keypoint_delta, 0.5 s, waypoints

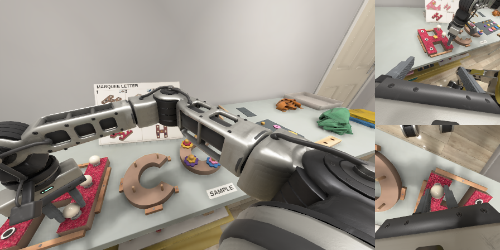R -291 341 156, 0 100 0, -62 0 -78, 31. L -449 185 -96, 23 56 80, 96 0 -28, 110. Base. Head -44 32. Camera 406, 0 52 85, 100 0 0

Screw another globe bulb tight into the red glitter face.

R500500499514501452486501552 L500500500 B500500500 E499500
